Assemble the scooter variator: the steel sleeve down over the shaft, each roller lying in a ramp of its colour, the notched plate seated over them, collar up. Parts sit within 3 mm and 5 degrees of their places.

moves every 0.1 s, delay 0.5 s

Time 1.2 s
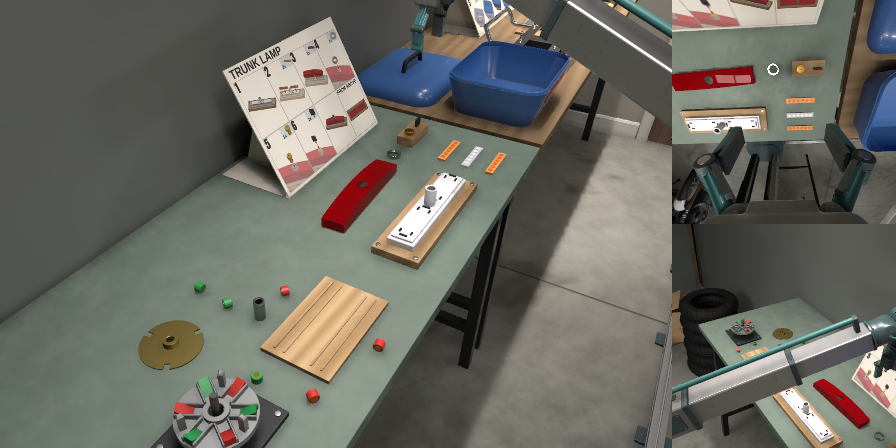C537 R546610563500600500550500586096e562561545

hold
R500498500
R500491500e500491500
R500482500e500482500
R500473500e500473500
R500468500e499468500
R500468500e500468500
R500468500e500468500
R500470500e500470500
R500475500e500474500
R500483500e501482500
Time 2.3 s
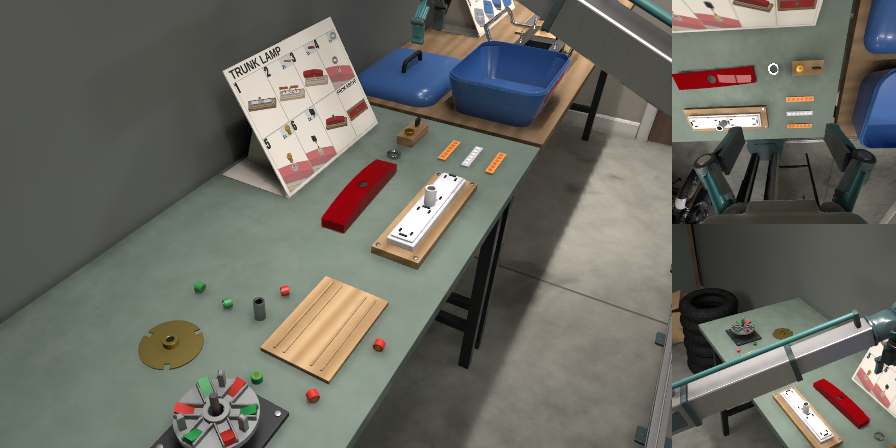C537 R546604563500600500550500586096e562553545

hold
hold
hold
hold
B500504505
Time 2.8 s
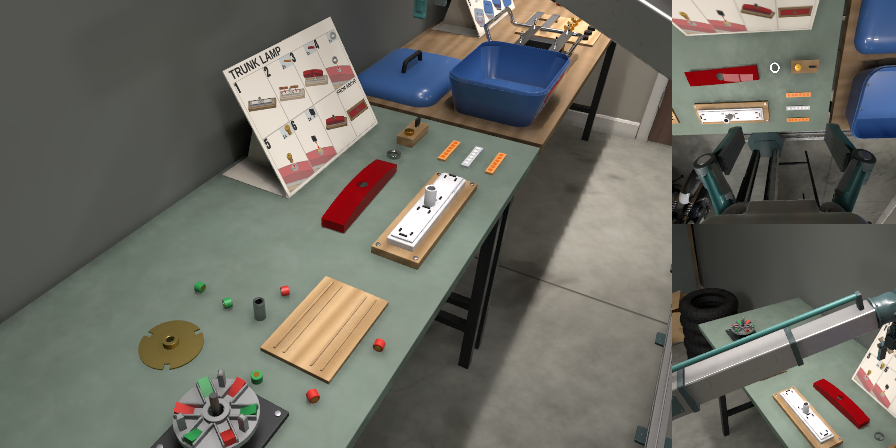C537 R546591563500600500550500586096e562542545

B500515519
B500530537
B501543552
B503550560
B505550562
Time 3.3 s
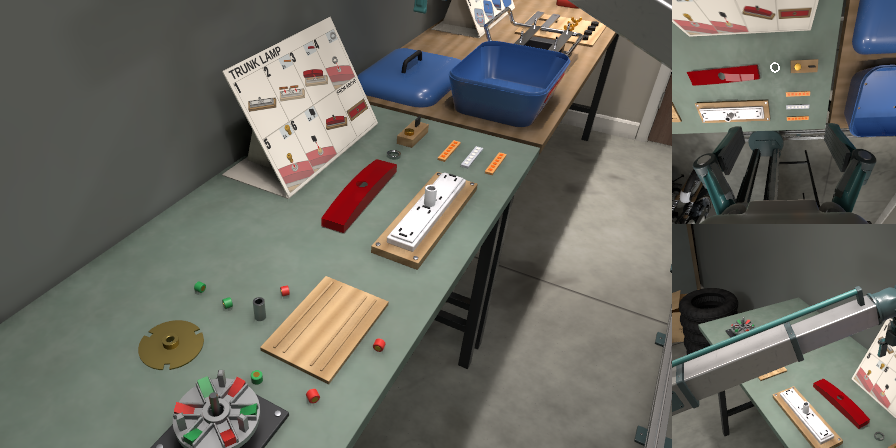C537 R546590562500600500550500587096e561541544

B506545557
B507536546
B506523531
B503509513
hold
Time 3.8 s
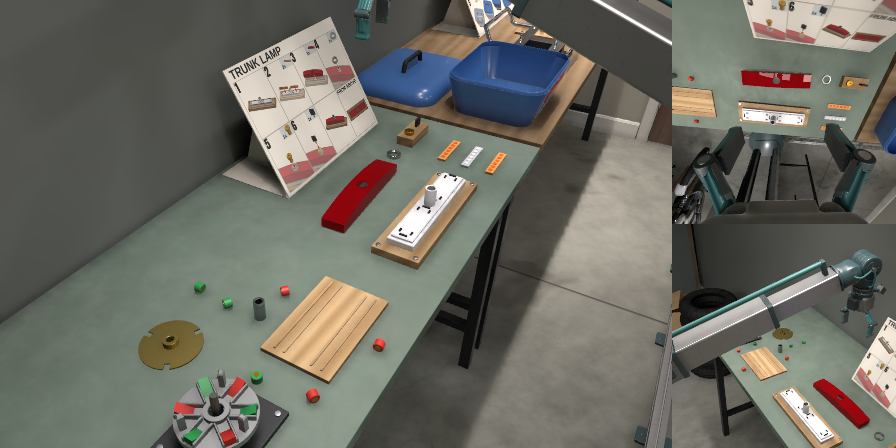C537 R505590509500600500532500595096e524541495

hold
hold
hold
hold
hold
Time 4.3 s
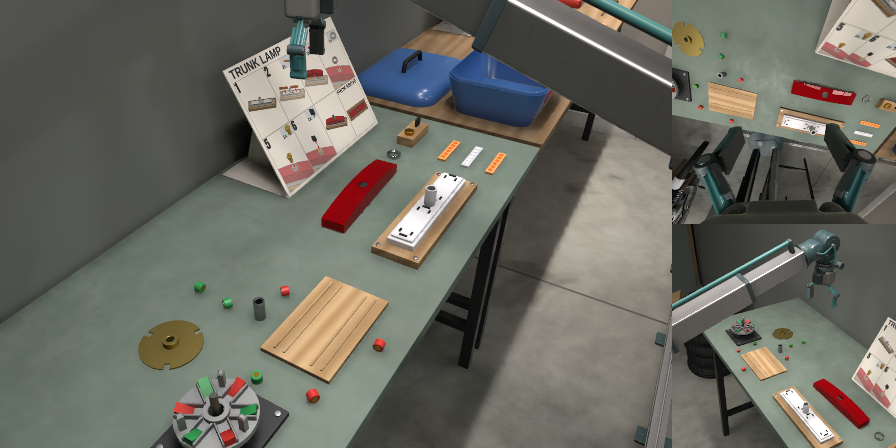C537 R487590480500600500523500597096e508541468

R500500500
hold
hold
R497506493500497500460
R494514484500494500460
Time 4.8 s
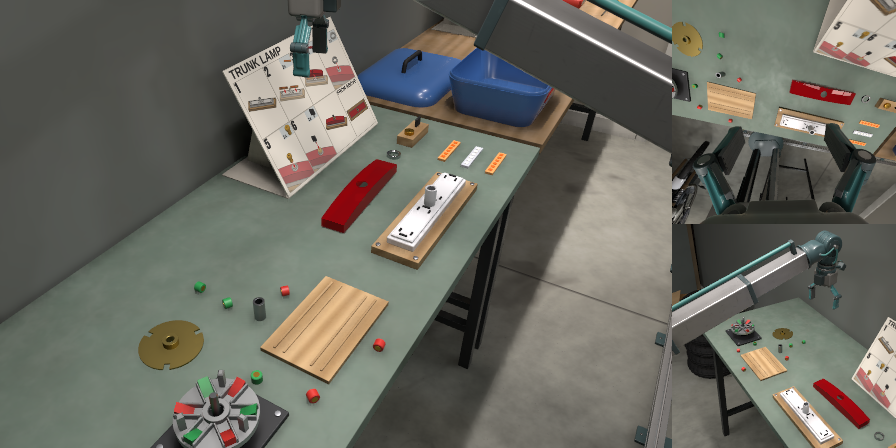C537 R488590481500600500523500597096e508541468

R487528467500488500460
R481541451500482500460
R476550437500476500467
R473555429500473500500
R472557425500472500500
R471558424500472500500
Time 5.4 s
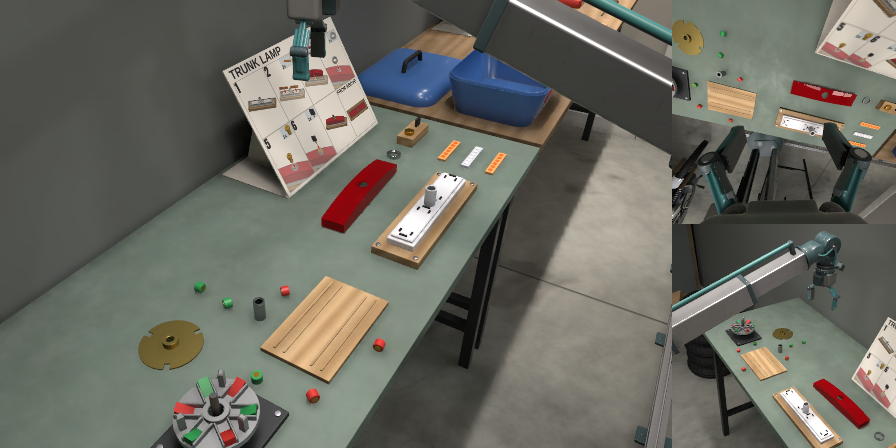C537 R487593478500600500519500598082e507545464

R472558425500472500500
R473559428500473500500
R477559440499477501500
R482558453499482501500
R489558471499489500500
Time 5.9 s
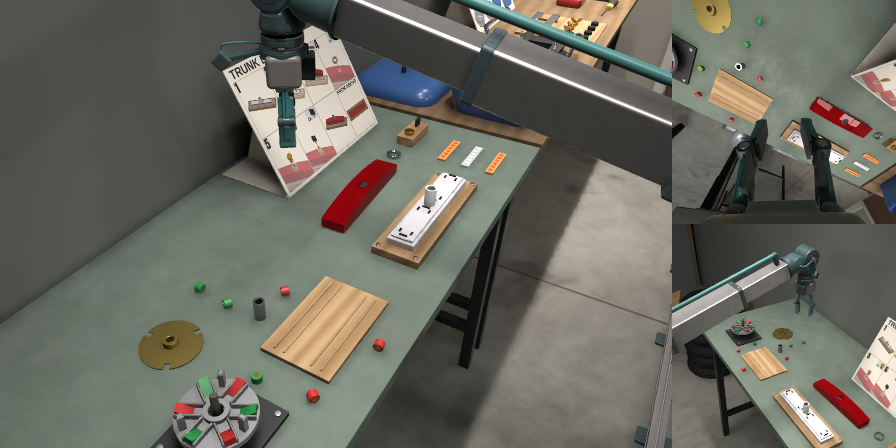C537 R477614451500600500485500599042e498564439

R495558485
R498556494500498500500
R500552499
R500540500
R500528500
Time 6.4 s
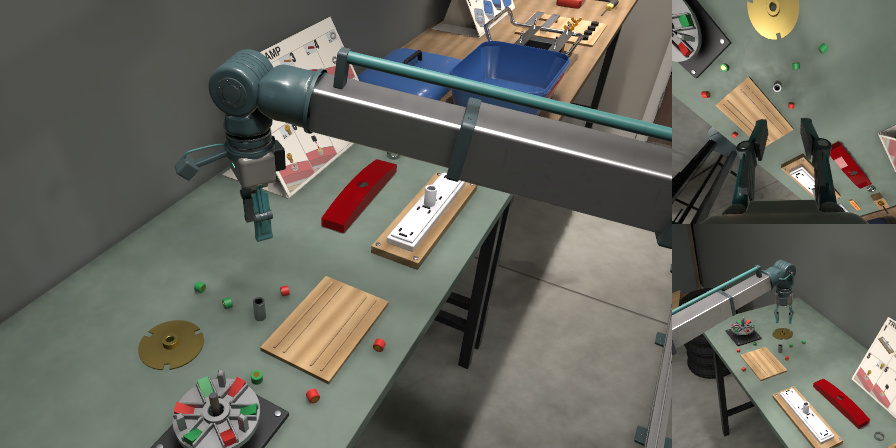C537 R468638426500600500453500588042e491586418

R500515500
hold
hold
hold
hold
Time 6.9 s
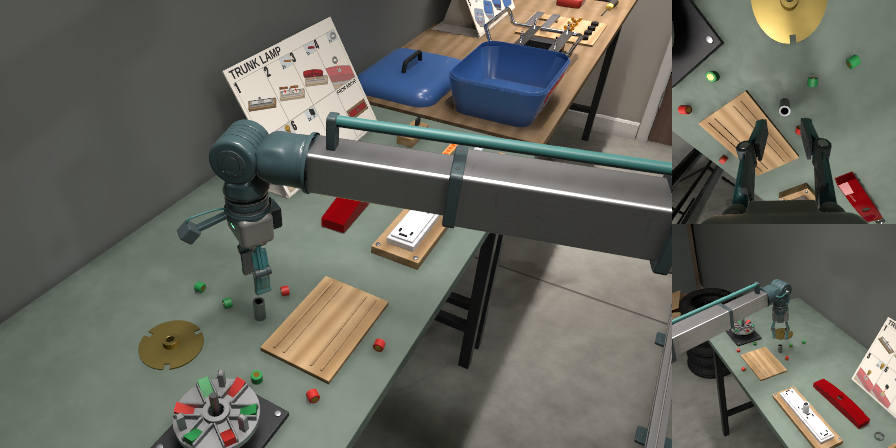C537 R467659423500600500450500587043e491603417

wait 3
R500506500
R500512501
R500517501
R500518501
R500515501
R500511500
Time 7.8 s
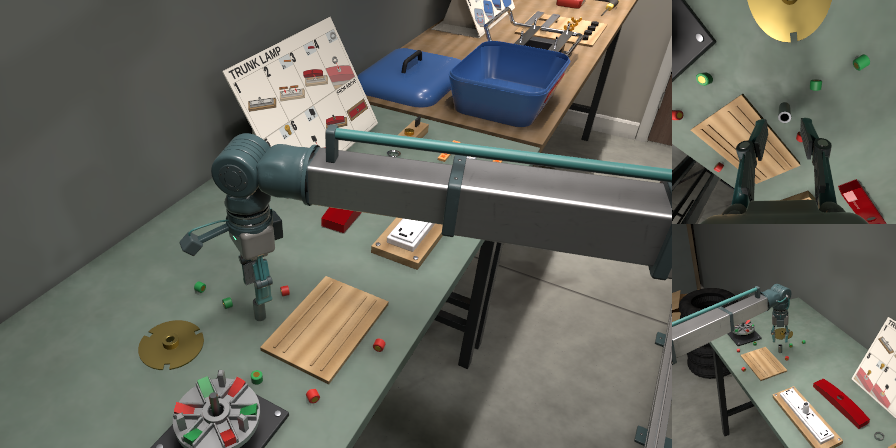C537 R467661423500600500451500587043e491605417

hold
R500503500
hold
R500500500500500500467
hold
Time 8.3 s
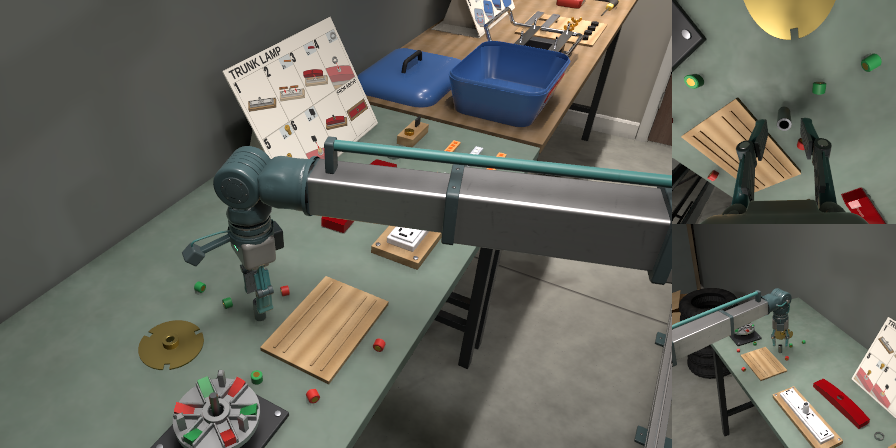C537 R467668423500600500451500587043e491610417

R500500500
hold
hold
hold
hold
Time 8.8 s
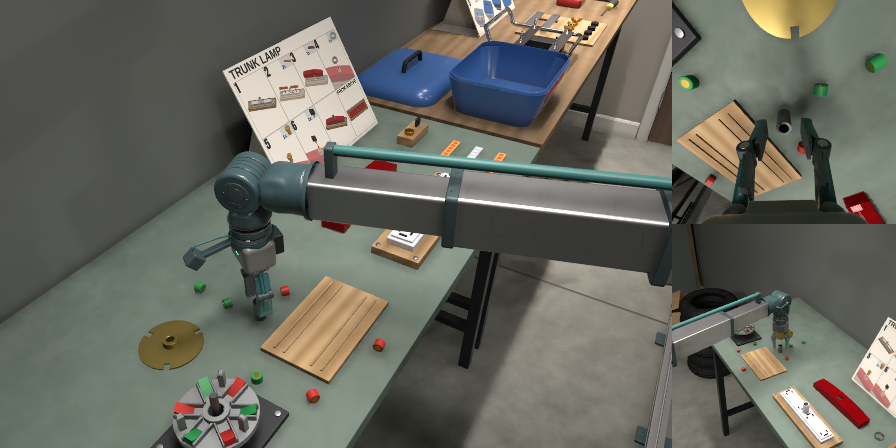C537 R467669423500600500451500587039e491611417

hold
R500493500
R500484499
R499467491
R497454480
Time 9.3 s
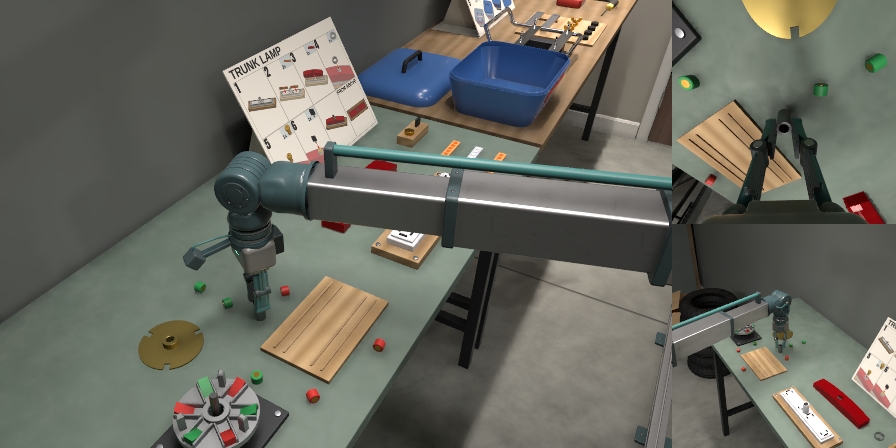C537 R467669423500600500451500587019e491611417

R495446462
R493446445
R491457431
R490471424
R489485420
R489494420
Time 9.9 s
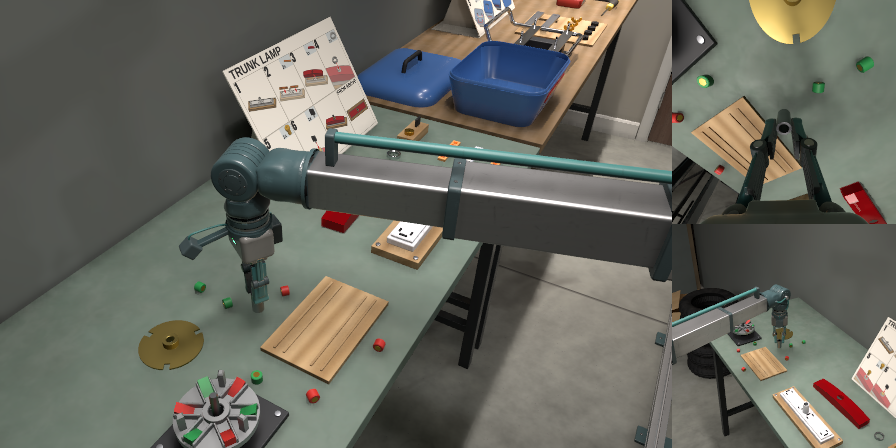C537 R466658420500600500451500587019e490599412

R490498424
R491499432
R493500448
R495501465
R498502481
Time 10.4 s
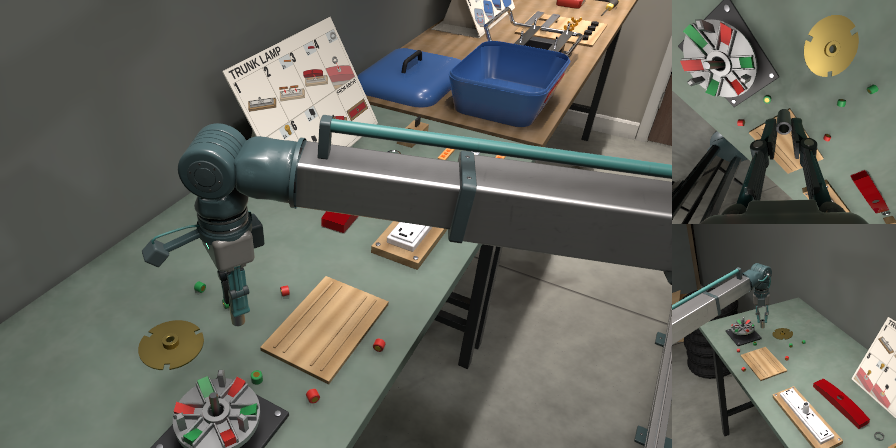C537 R463644391500600500451500587019e487589385

R499503492
hold
hold
hold
hold
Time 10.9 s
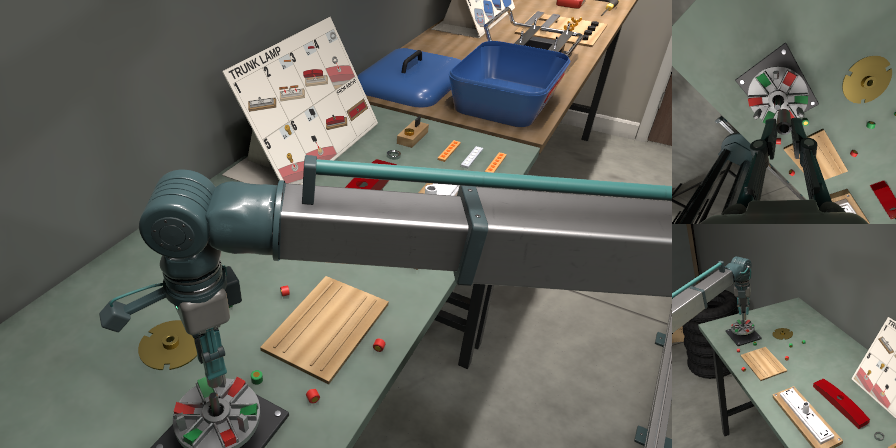C537 R460644368500600500451500587019e485589367

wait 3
R500502500
R500504500
R500507500
R500509500
R500512500
R500515500
